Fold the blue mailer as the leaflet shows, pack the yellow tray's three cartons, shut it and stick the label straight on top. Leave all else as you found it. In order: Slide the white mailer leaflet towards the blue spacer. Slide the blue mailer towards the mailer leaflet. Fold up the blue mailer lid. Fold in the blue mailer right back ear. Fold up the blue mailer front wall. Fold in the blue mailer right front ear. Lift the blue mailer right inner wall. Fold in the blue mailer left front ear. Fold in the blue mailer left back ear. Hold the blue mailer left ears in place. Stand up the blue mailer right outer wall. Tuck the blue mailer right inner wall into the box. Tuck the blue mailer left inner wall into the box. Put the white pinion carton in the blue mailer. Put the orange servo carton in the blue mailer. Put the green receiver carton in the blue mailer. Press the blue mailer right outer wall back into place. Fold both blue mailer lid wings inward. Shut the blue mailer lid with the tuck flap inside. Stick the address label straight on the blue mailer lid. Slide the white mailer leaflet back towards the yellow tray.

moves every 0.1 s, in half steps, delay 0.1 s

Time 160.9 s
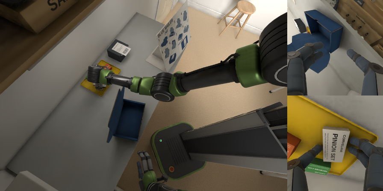C567 R446699353488599499504500400057t500463646i512539646m488536647e535624312 L512672240471564571487571430052t500535646i512467646m488466647e614639195

Rt500505500i500495500m500495500
Rt500505500i500495500m500495500
Rt500505500i500495500m500495500
Rt500502500m500495500
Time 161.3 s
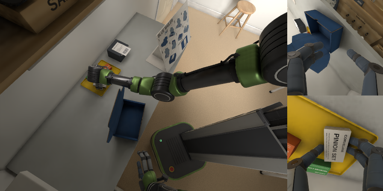C567 R446699353488599499504500400048t500468646i512538646m488531647e535624312 L512672240471564571487571430052t500535646i512467646m488466647e614639196

Rt500502499i500499500m500498499
Rt500505499i500497500m500496499
Rt500509497i500494499m500494498
Rt500509498i500493499m500492498
